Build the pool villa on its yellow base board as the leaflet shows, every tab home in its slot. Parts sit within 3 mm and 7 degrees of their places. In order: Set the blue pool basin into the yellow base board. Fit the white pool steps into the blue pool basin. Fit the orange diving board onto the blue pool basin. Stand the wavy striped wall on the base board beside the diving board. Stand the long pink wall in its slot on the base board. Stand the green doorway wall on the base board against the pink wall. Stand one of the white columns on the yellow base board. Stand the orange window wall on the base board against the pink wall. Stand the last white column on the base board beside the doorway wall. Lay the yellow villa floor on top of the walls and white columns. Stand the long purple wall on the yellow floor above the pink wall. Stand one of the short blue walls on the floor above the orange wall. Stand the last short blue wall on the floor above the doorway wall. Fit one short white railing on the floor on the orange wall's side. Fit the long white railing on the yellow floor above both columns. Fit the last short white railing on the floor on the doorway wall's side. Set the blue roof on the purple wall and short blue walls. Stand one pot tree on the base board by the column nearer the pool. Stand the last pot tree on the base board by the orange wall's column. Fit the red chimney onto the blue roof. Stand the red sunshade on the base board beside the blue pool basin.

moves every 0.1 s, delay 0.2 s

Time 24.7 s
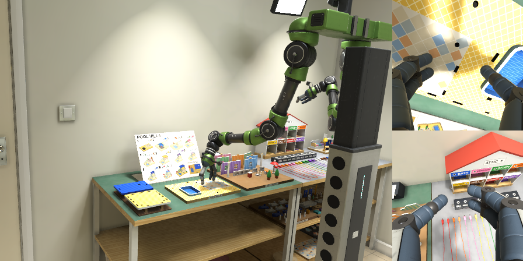C511 R684546820463560571588498548029t500476646i512522647m488522647e711568723 L524652691501600503441504420066t500541645i512457647m488458647e596569649

L559496545503475498500t500495500i500505500m500505500
L559495545503475498500t500499500m500501500
L560495545503475498500t500495499i500503499m500503499
L560495545503475499500t500498500i500503500m500502500
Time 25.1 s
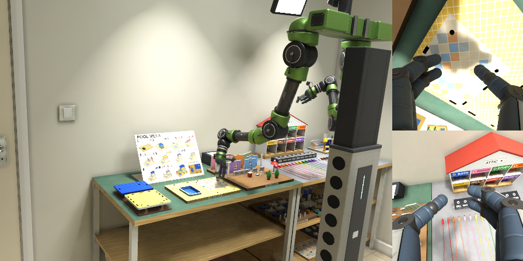C511 R684546820463560571588498548029t500476646i512522647m488522647e711568723 L542651704501600506464506407046t500532645i512468647m488469647e600569652

L560496545503475499500t500496499i500504499m500504499
L560496545504475499500t500501500i500501500m500500501
L559496545506476499500t500501500m500499500
L559495545508476500500t500501501m500499500
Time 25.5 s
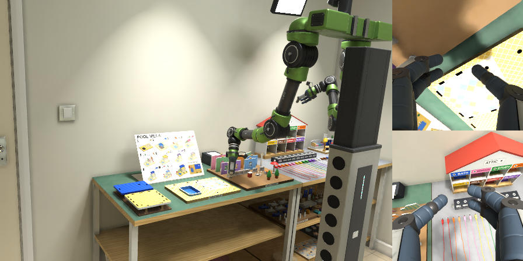C511 R684546820463560571588498548029t500476646i512522647m488522647e711568723 L561649717499600509489509401040t500529645i512471646m488472646e603569656

L558495544507476500500
L559495544505475499500
L558496545502475498500
L558496546500475498500
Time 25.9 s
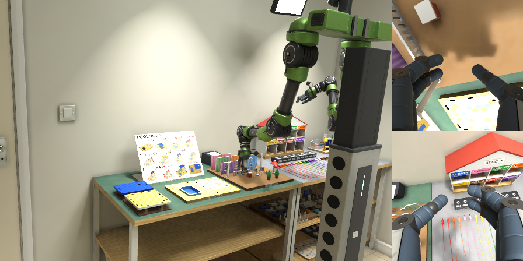C511 R684546820463560571588498548029t500476646i512522647m488522647e711568723 L579648730496599515514516402042t500530646i512471646m488471646e606568659

L558496546500475498500
L556496543500476499500
L547499535501480499500
L535503526501485499500
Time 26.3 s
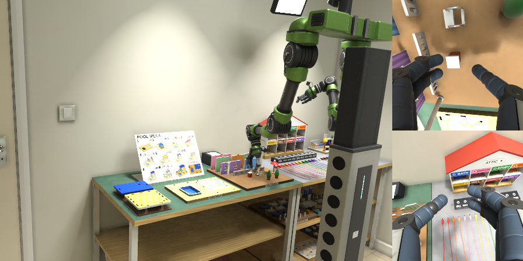C511 R684546820463560571588498548029t500476646i512522647m488522647e711568723 L597647744493599514539516409042t500530646i512471646m488471646e609565669

L521504515
hold
hold
L501500499501499500500
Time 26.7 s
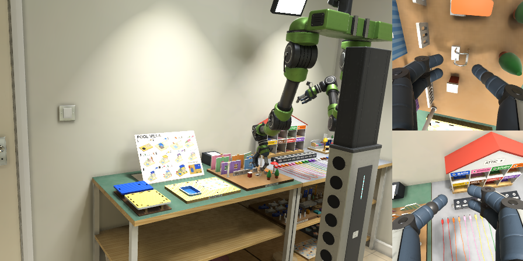C511 R684546820463560571588498548029t500476646i512522647m488522647e711568723 L608648751491599513552516416042t500530646i512471646m488471646e611562677

hold
hold
hold
L499510499
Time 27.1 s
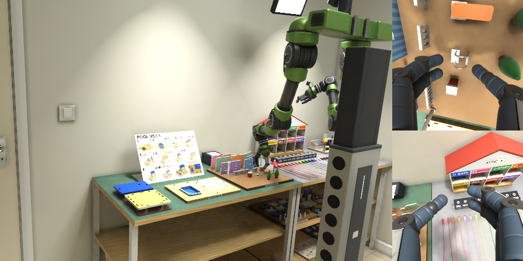C511 R684546820463560571588498548029t500476646i512522647m488522647e711568723 L608648752491599513553516417042t500530646i512471646m488471646e612561677

L499520499
L499526499
L499526499t500495500i500504500m500504500
L500519498t500488500i500512500m500512500
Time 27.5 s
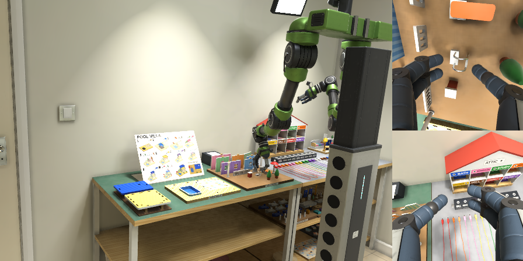C511 R684546820463560571588498548029t500476646i512522647m488522647e711568723 L608652752491599514554516417042t500530646i512471646m488471646e612561678

L500512498
Lt500496499i500503500m500503500
L500503498t500499500i500502500m500502500
Lt500496499i500502500
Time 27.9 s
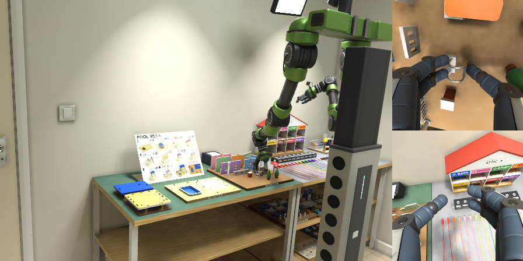C511 R684546820463560571588498548029t500476646i512522647m488522647e711568723 L608658752491599513554516417023t500520646i512480647m488480647e611558683

L500501499t500492498i500506499m500506499
Lt500489496i500508497m500508497
L500499499
L500497499i500508498
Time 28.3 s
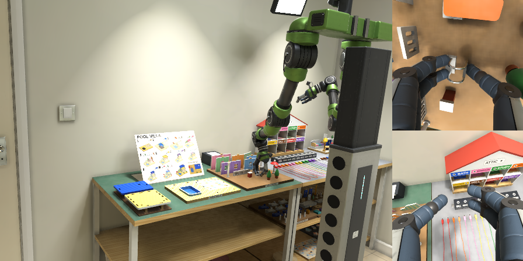C511 R684546820463560571588498548029t500476646i512522647m488522647e711568723 L608658752491599514554517417021t500519645i512481647m488481647e611558683

L499494499i500507498m500507498
L499490499t500491497
L499487499
L500486498
L500485498
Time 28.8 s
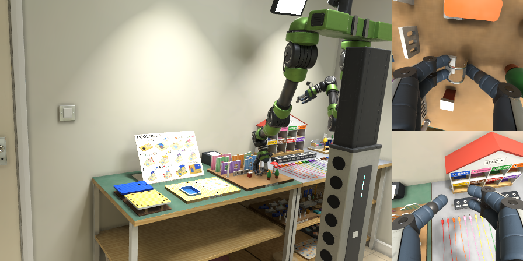C511 R684546820463560571588498548029t500476646i512522647m488522647e711568723 L608657752491599513553516417020t500518645i512481646m488481646e611558682

L500489498
hold
hold
hold
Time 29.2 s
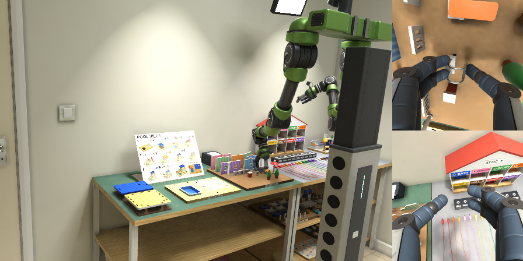C511 R684546820463560571588498548029t500476646i512522647m488522647e711568723 L608653752491599514553517417020t500518645i512481646m488481646e611560680

hold
L495486495501503500500
L489474490501506500500
L478469480503512500500
L468473470505516501500
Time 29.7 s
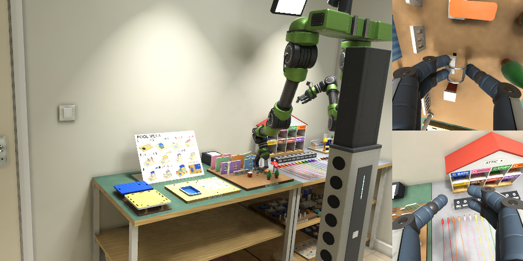C511 R684546820463560571588498548029t500476646i512522647m488522647e711568723 L608652752491599514553516417020t500518645i512481646m488481646e611561679

L459483461507520503500
L453492456507522504500
L450499454504524504500
L448503453501525503500
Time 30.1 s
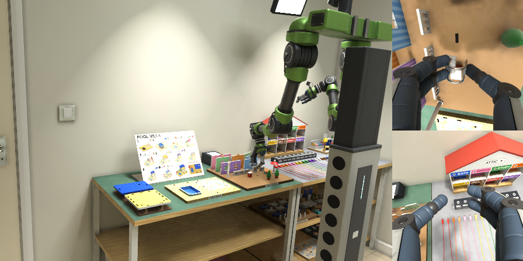C511 R684546820463560571588498548029t500476646i512522647m488522647e711568723 L600644745493598519541521411020t500518645i512481646m488481646e610566667

L447505453497526502500
L447505453495526501500
L446505453494525500500
L445506451494525499500
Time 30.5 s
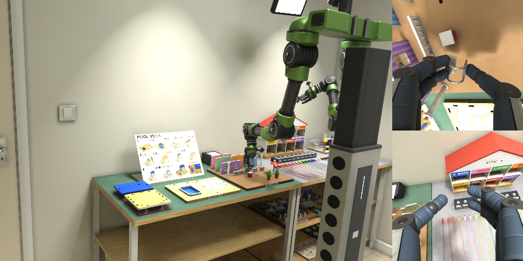C511 R684546820463560571588498548029t500476646i512522647m488522647e711568723 L584644732496597524516525404020t500518645i512481646m488481646e609570655

L444506450495525500500
L443506450497526500500
L443507449498526501500
L443506449499526501500
